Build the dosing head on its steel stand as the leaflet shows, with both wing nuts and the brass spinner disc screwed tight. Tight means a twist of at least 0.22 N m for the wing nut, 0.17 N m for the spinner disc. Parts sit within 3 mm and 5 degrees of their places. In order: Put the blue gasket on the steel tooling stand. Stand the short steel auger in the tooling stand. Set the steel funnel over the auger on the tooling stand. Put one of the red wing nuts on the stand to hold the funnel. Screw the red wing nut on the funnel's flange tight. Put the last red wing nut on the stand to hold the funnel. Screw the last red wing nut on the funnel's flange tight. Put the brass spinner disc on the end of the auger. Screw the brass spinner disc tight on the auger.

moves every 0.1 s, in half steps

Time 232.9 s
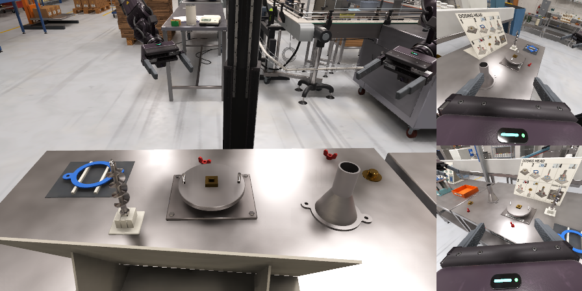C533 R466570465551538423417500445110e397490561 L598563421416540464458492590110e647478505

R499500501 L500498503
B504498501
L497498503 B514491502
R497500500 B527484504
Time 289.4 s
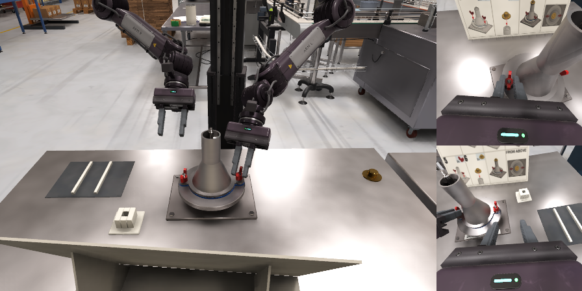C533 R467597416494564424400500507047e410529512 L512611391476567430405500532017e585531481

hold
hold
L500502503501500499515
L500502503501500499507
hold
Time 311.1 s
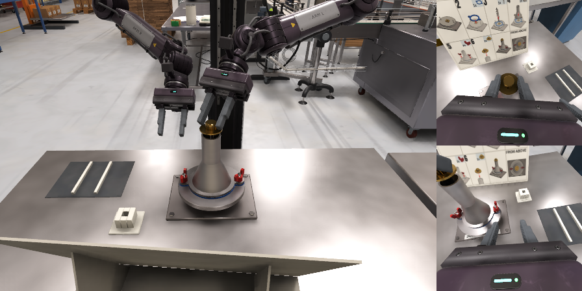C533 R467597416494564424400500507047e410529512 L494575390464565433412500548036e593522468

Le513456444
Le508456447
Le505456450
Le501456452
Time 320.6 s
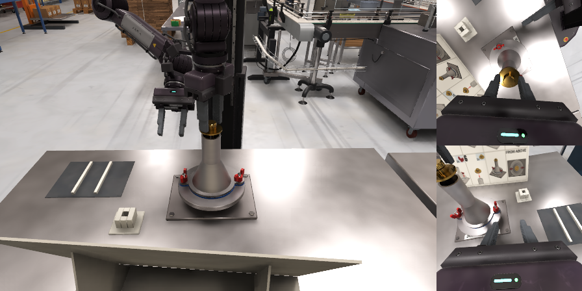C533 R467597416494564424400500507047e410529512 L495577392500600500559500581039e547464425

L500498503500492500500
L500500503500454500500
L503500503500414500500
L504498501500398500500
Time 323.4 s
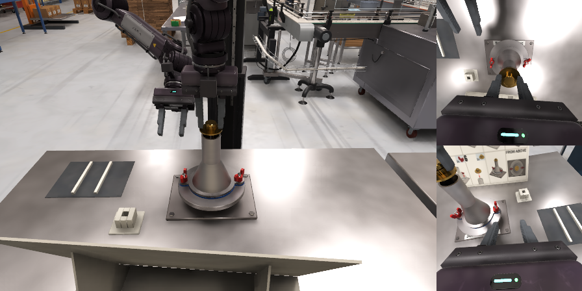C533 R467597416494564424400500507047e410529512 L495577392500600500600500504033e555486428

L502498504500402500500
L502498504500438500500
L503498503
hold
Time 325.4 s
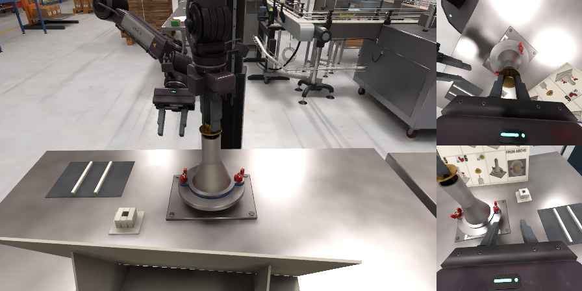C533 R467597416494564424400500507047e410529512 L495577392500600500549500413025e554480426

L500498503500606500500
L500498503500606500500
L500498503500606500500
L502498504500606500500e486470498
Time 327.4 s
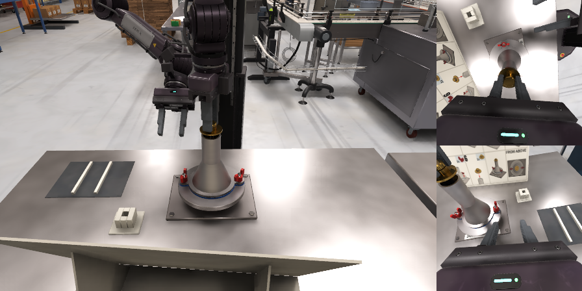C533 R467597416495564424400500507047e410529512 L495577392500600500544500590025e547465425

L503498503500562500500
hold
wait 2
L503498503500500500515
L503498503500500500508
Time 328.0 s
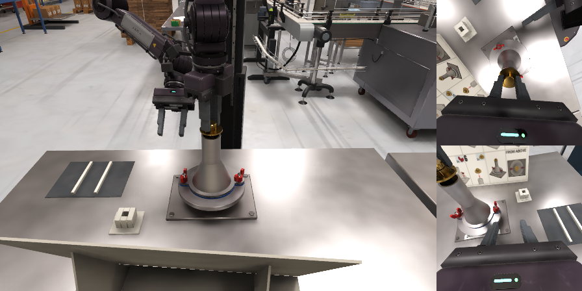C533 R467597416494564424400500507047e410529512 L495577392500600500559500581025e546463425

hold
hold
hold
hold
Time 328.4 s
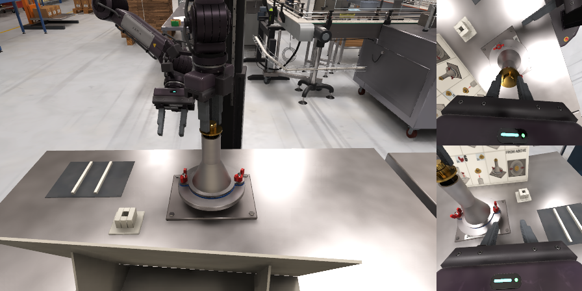C533 R467597416494564424400500507047e410529512 L495577392500600500559500581033e547463425

L500498503500476500500
L500498503500432500500
L503498503500402500500
L503498500500394500500
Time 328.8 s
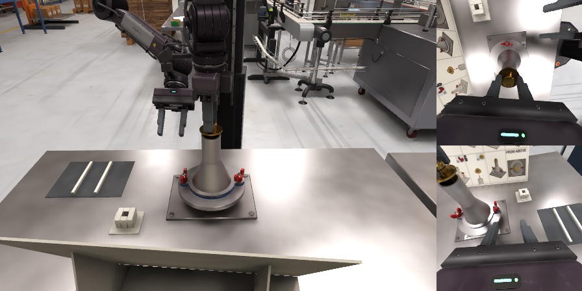C533 R467597416495564424400500507047e410529512 L495577392500600500508500600033e549467425

L503500503500394500500
L502500504500394500500
L501498501500394500500
L501498501500394500500
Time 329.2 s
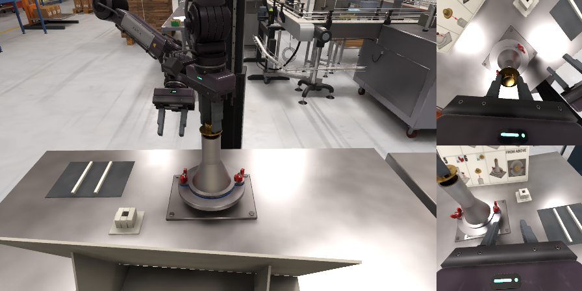C533 R467597416494564424400500507047e410529512 L495577392500600501432500574033e552474425

L503498503499394499500
L502500504499394499500
L500500503500394500500
L501498501500394500500
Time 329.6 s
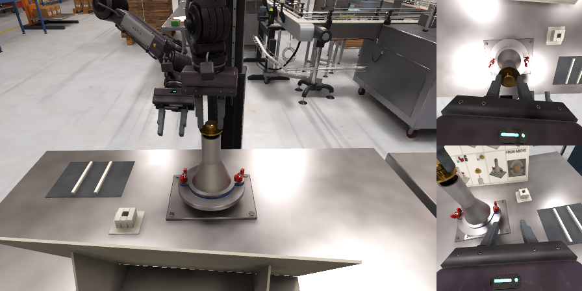C533 R467597416494564424400500507047e410529512 L495577392500600501400500500033e554480426

L503498503500394500500
L503500503499394499500
L503500503499394499500
L500498503499394501500e496510502
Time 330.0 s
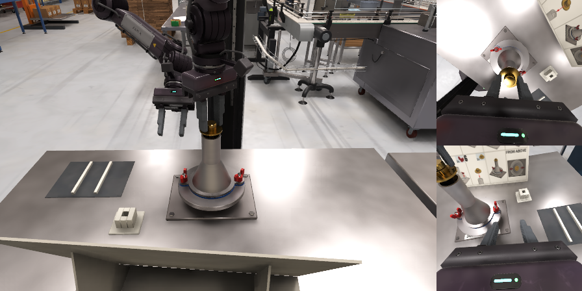C533 R467597416494564424400500507047e410529512 L495577392500600500432500427033e555485428

L500498503500394500500e496500502
L500498503500394500500e490498499
L502498504500394500500
L503496503500394500500e497502500
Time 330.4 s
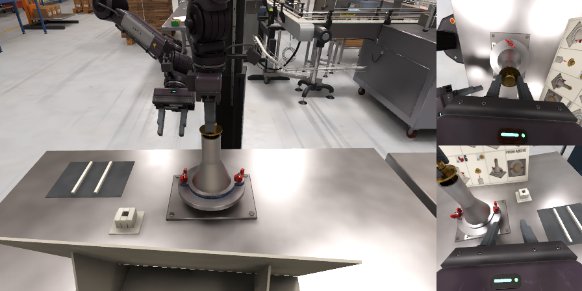C533 R467597416494564424400500507047e410529512 L495577392500600500507500400033e555486428

L503500503500394500500e494498500
L501498501500394500500e493496499
L500498503500394500500e494498500
L500498503500394500500e494502500
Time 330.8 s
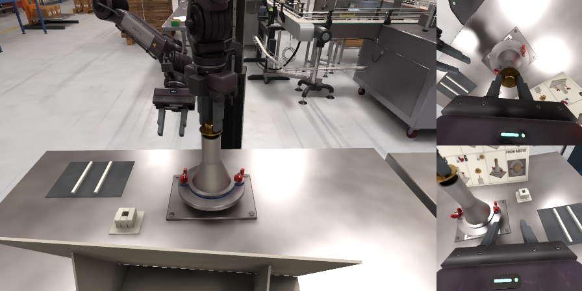C533 R467597416494564424400500507047e410529512 L495577392500600500577500437033e555485428

L502498504500394500500e494498500
L503498503500392500500
L501498501500394500500e496512504
L503500503500394500500
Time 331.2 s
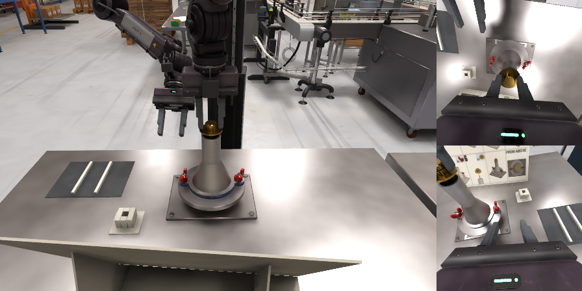C533 R467597416495564424400500507047e410529512 L495577392500600500599500514033e555487428

L501498501499418499500
L503500503500462500500
hold
L503498503500500500500
hold
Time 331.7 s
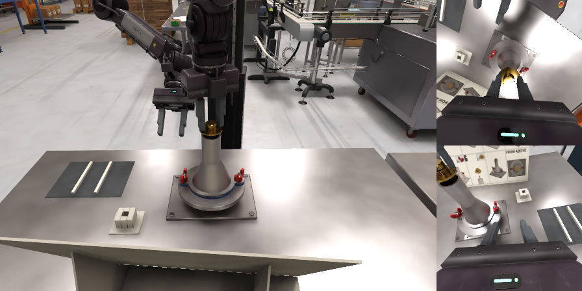C533 R467597416494564424400500507047e410529512 L495577392500600501592500540033e555489429

L500498503500500500467
hold
hold
hold
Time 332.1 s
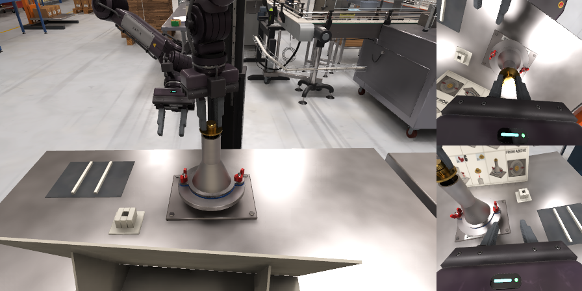C533 R467597416494564424400500507047e410529512 L495577392500600501592499540025e555489429

hold
hold
L503498503499524501500
L503498503499568501500
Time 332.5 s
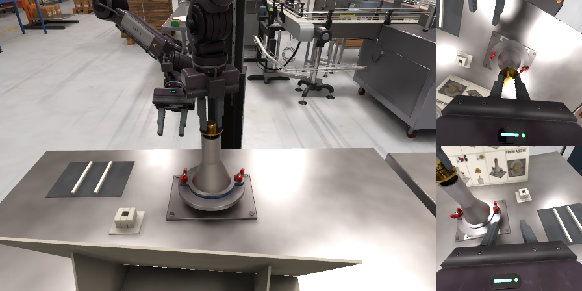C533 R467597416494564424400500507047e410529512 L495577392500600500597500526025e555489429

L501498501500598500500
L500498503500606500500e488474492
L500498503500606500500
L500498503500606500500
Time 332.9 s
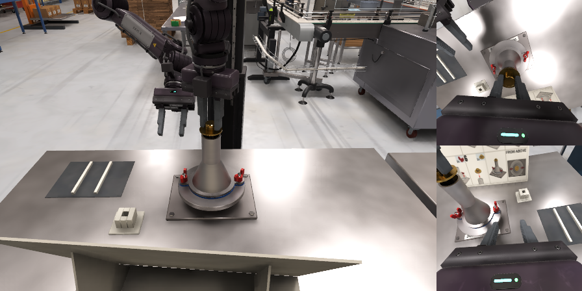C533 R467597416494564424400500507047e410529512 L495577392500600500585500448025e554484427

L500498503500606500500
L500498503500606500500
L500498503501606501500e487472493
L500498503501606501500
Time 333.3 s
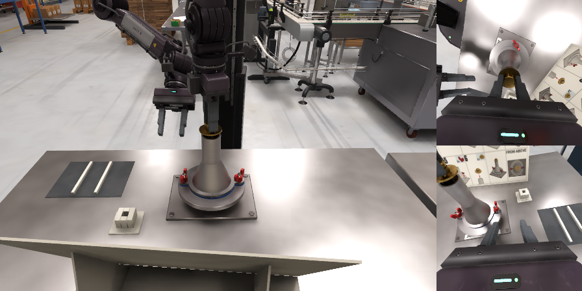C533 R467597416494564424400500507047e410529512 L495577392500600500520500402025e553479426

L502498504500608500500
L502498504500606500500
L501498501500606500500
L501498501500606500500e480470498
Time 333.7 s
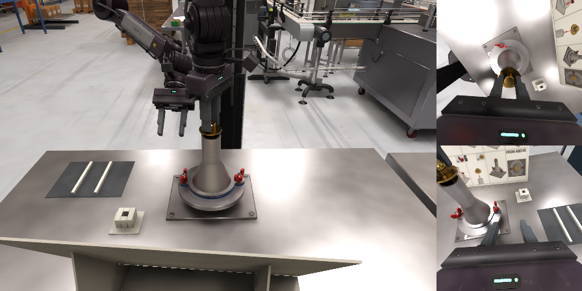C533 R467597416494564424400500507047e410529512 L495577392500600500442500419025e551473425

L502498504500606500500
L502498504500606500500
L500498503500606500500
L501498501501606501500e484486499
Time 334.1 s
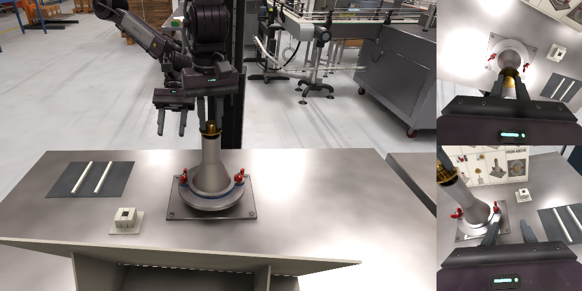C533 R467597416494564424400500507047e410529512 L495577392501600500401501487025e548467425

L503498503501606501500e494496500
L503498503499608501500e499498499
L500498503499608501500e497500500
L500498503500606500500e494504500
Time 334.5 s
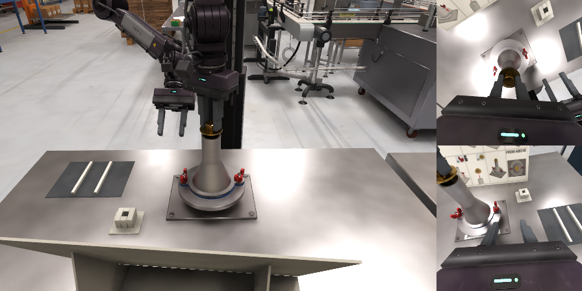C533 R467597416494564424400500507047e410529512 L495577392500600500423500564025e548465425

L500498503500606500500e497504503
L501498501501606501500e497504500
L501498501501606501500e497504500
L502498504500606500500e496504499
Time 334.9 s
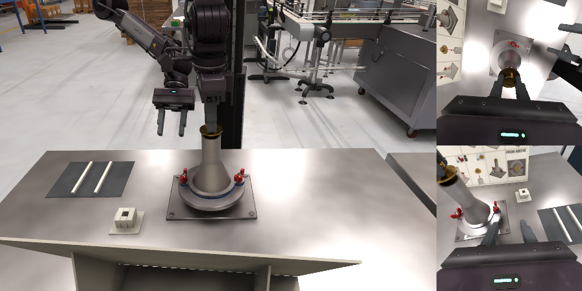C533 R467597416494564424400500507047e410529512 L495577392500600500495500600025e548465425

L502498504500606500500e494502500
L503498503500606500500e493498499
L503498503500582500500
L503498503500540500500
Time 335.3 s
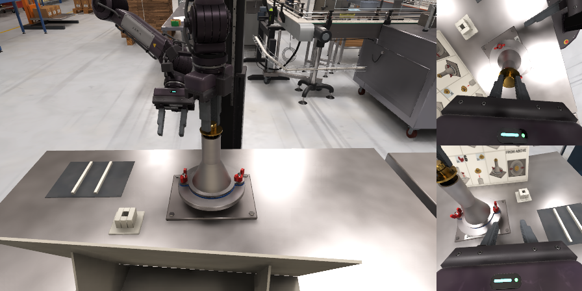C533 R467597416494564424400500507047e410529512 L495577392500600500558500581025e547464425

hold
hold
L503498503500498500515
L503498503500500500508
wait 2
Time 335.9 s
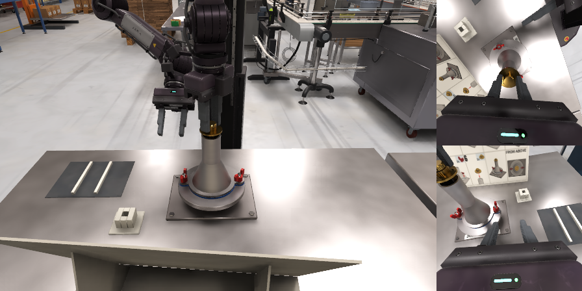C533 R467597416494564424400500507047e410529512 L495577392500600500560500580037e547464425

L501498501500492500500
L501498501500454500500
L501498501500414500500
L501498501500396500500
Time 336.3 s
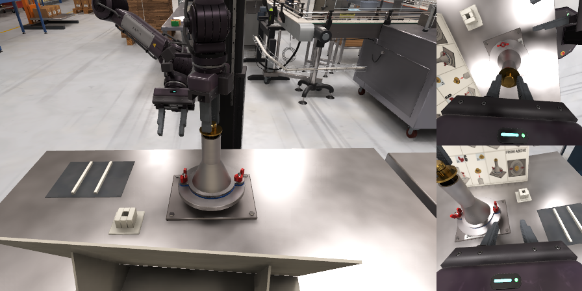C533 R467597416495564424400500507047e410529512 L495577392500600500529500596033e548466425

L503500503500392500500
L503500503500394500500
L502498504500394500500
L502498504500394500500
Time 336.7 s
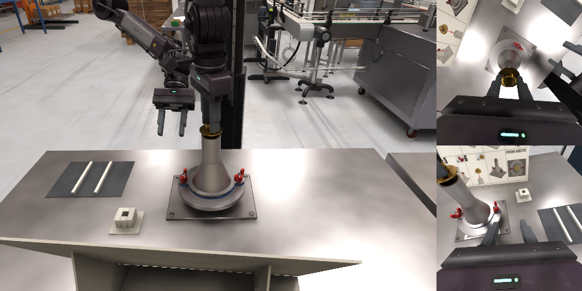C533 R467597416494564424400500507047e410529512 L495577392500600501449500586033e552473425

L500498503500394500500
L501500501499394499500
L503500503499394499500
L503498503499394501500
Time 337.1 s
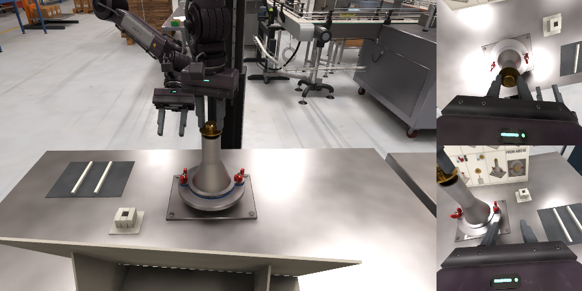C533 R467597416494564424400500507047e410529512 L495577392500600500402500521033e553480426

L501498501499394501500
L500498503500394500500
L502500504500394500500
L502500504500394500500e494512503
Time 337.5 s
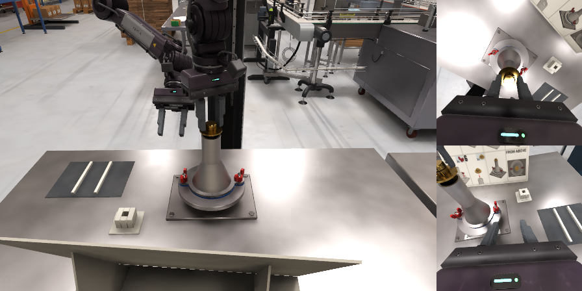C533 R467597416494564424400500507047e410529512 L495577392500600500418500443033e555485428

L501498501500394500500
L501496501500394500500e493496499
L502500504500394500500
L501498501500394500500e490500499
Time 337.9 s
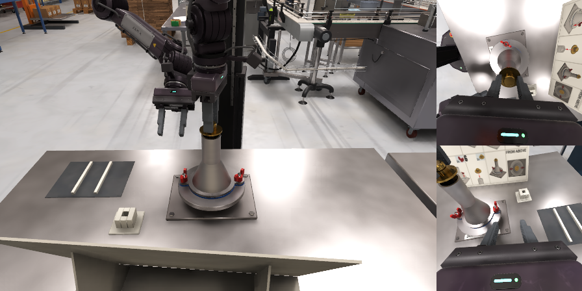C533 R467597416494564424400500507047e410529512 L495577392500600500486500401033e555486428

L502500504500392500500
L501498501500394500500e494500500
L503498503500394500500e496494499
L501496501500394500500e493496499
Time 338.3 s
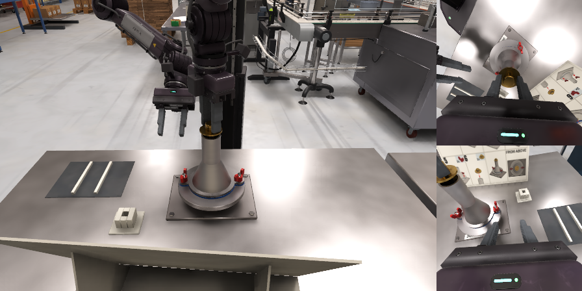C533 R467597416494564424400500507047e410529512 L495577392500600500563500422033e555486428

L502498504500394500500e493498499
L502498504500394500500
L501498501500392500500
L503500503500392500500e495516506
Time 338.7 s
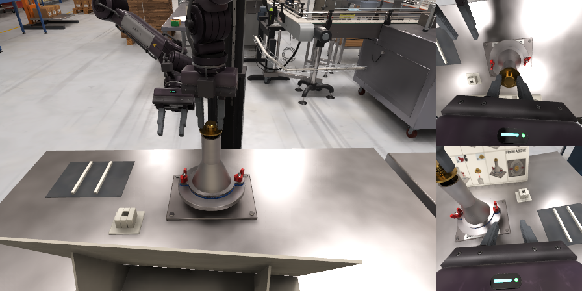C533 R467597416494564424400500507047e410529512 L495577392500600500600500494033e555488429

L502500504500402500500
L502498504500440500500
L501498501500480500500
hold
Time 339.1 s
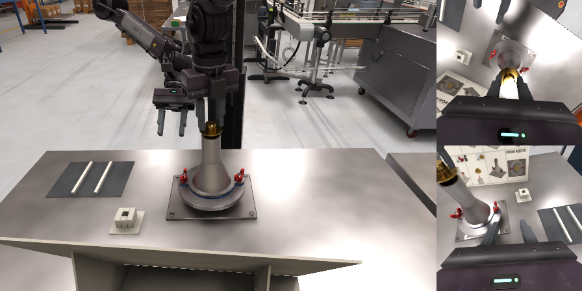C533 R467597416494564424400500507047e410529512 L495577392500600501591499540033e555490429

hold
L502498504499500501467
hold
hold
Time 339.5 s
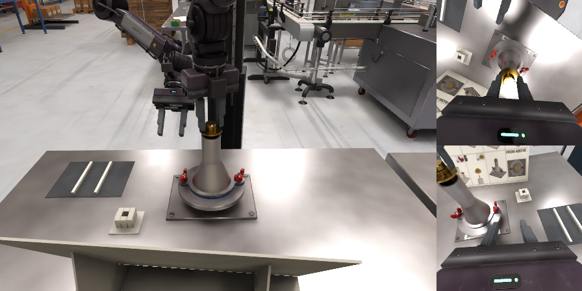C533 R467597416494564424400500507047e410529512 L495577392500600500591500540033e556490429

hold
hold
hold
L501498501500508500500
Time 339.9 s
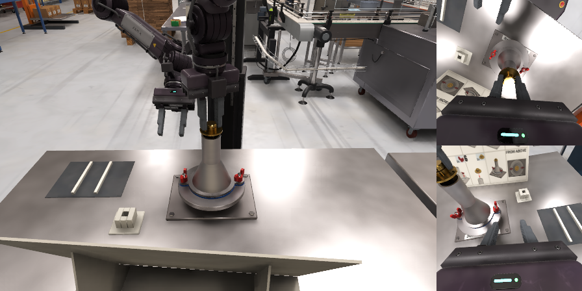C533 R467597416494564424400500507047e410529512 L495577392500600500591500540025e556490429

L501498501500546500500
L501498501500586500500
L501498501500604500500
L500498503500606500500e493476493
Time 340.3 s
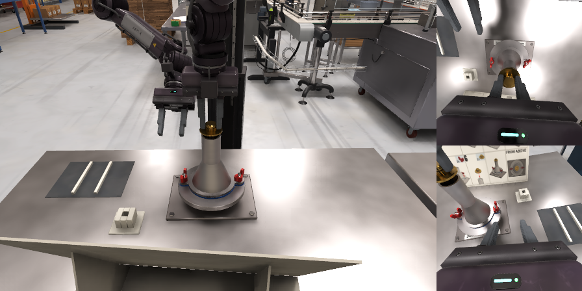C533 R467597416494564424400500507047e410529512 L495577392500600501599500486025e555487428

L500498503500606500500
L500498503500608500500
L500498503499606501500
L500498503499606501500e493474493
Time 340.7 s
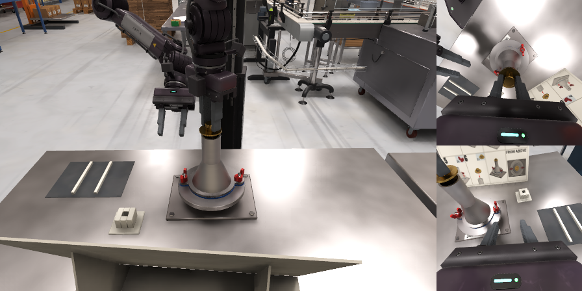C533 R467597416494564424400500507047e410529512 L495577392500600500557500418025e554482427

L500498503500606500500
L500498503500606500500
L500498503500606500500
L501498501500606500500e484472496
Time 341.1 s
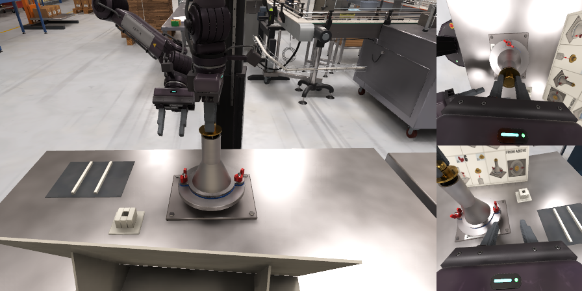C533 R467597416494564424400500507047e410529512 L495577392500600500480500402025e553477426

L503498503500608500500
L502498504500608500500
L500498503500606500500
L500498503500606500500
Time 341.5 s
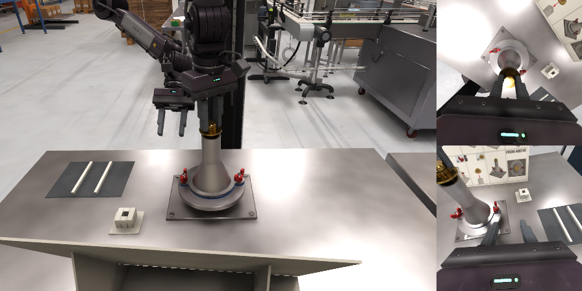C533 R467597416494564424400500507047e410529512 L495577392500600500414500449025e550470425

L502498504500606500500e480470501
L503498503500606500500e487482502
L503498503500606500500e492494500
L501498501500606500500e492498500
